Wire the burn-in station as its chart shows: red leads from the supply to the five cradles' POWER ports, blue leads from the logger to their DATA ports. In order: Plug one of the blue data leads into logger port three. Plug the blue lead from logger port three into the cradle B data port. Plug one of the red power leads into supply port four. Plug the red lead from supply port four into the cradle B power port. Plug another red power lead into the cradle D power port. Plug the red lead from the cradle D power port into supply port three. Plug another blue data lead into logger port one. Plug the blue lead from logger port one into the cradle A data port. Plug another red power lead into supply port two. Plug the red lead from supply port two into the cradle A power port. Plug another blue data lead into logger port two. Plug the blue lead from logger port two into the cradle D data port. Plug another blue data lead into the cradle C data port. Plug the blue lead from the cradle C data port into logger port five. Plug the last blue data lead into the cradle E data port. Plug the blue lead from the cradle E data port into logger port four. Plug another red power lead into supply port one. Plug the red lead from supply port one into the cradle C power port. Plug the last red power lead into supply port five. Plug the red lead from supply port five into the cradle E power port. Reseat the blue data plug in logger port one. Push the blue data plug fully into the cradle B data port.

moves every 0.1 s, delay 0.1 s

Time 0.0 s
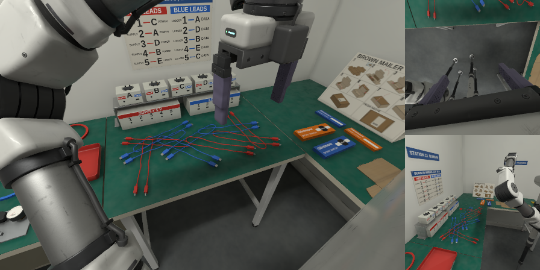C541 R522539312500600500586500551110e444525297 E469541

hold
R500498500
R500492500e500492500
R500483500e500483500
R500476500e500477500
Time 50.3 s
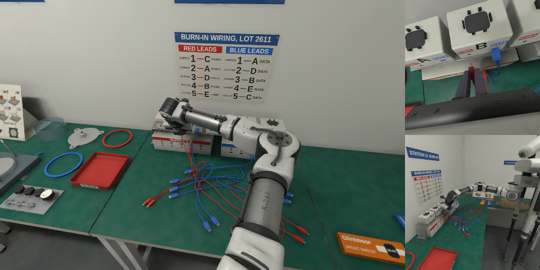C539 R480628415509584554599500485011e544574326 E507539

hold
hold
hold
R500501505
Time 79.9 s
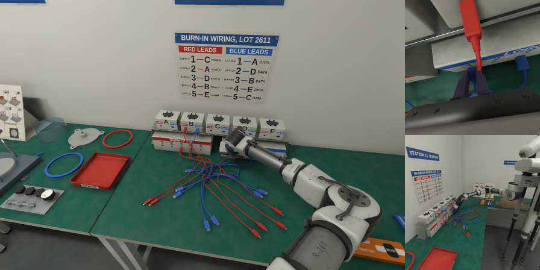C539 R537656406507584553599502484016e577590299 E507539

R502502511
hold
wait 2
R501502505
R500501499e503500496
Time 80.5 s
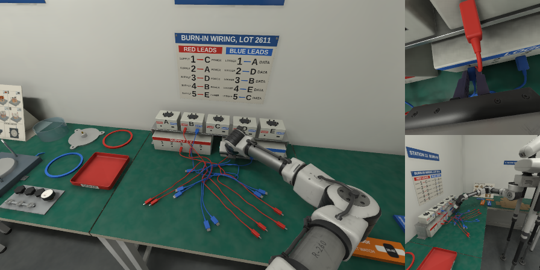C539 R537656407507584553599501484016e577590299 E507539

R500501499e503499496
R500501499e501499499
hold
hold
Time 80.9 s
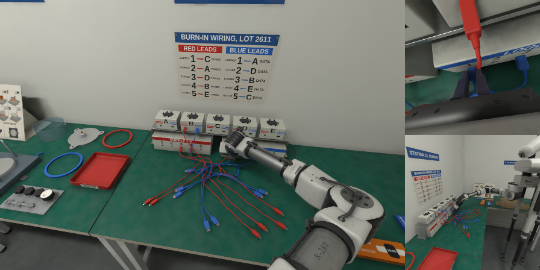C539 R537656406508583555599501484016e577589297 E507539

R500501499500500500510
hold
hold
hold
R500498499
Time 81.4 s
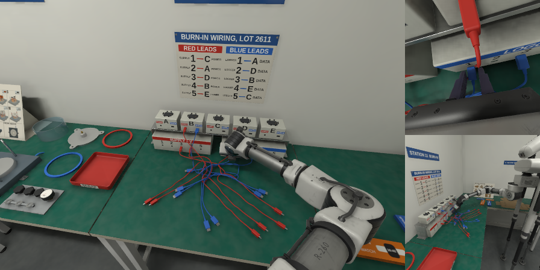C539 R537656406508583555599501484026e577589297 E507539

R500490493
R499480485
R497469476e511480485
R495463471500498500500e513475481
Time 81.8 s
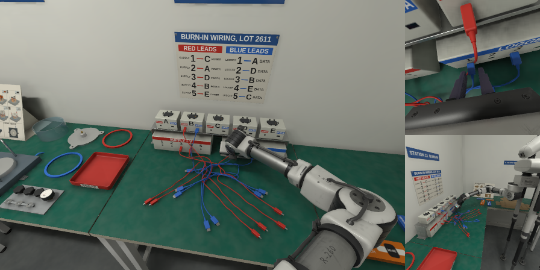C539 R537652402508583555599501484026e579587295 E507539

R491459468500494499500
R484459468499488499500
R474465473499477500500e509479480
R465475480500466500500e506485485
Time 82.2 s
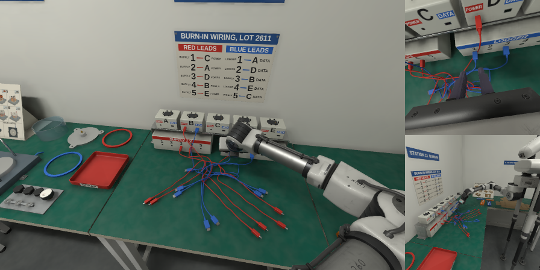C539 R531633388502583556600500497026e585576285 E507539

R460486488500461500500e502495495
R460493494500460500500
R460497498500460500500
R462499499500460500500
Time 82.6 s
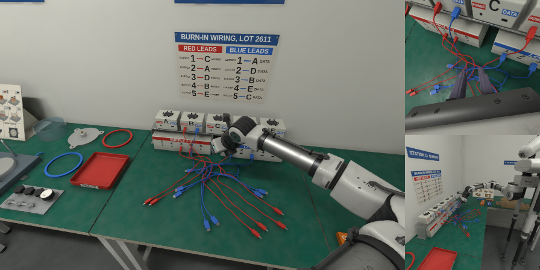C539 R515628384472583548587500550026e586574283 E507539

R461500499500460500500
R462501499500460499500e482519531
R462505500501460499500e477517535
R463510500501461500500e472517538
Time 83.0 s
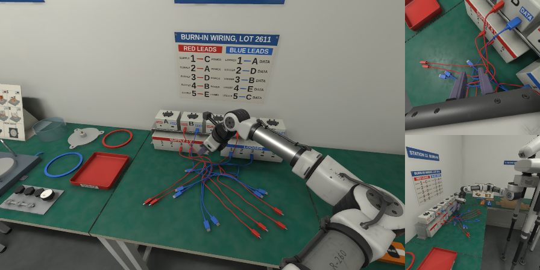C539 R499628383451584524545500589026e581583293 E507539

R464524502501463500500e468520538
R469537504501466500500e465524536
R479547505500477500500e471526525
R489550505500488500500e480525514
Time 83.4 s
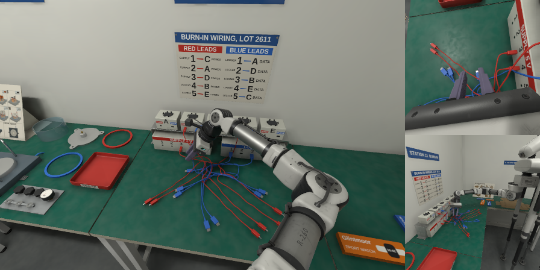C539 R485640384445584497496500600026e568591308 E507539

R496541505501495500500
R500528504
R501514502
hold
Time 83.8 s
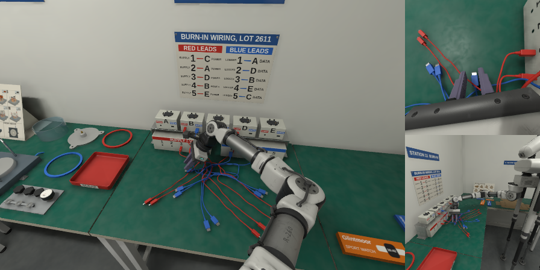C539 R483654386445583494488500599026e561600312 E507539

hold
hold
R497503500500502497496
R495507500501504494500
R493511500501504493500
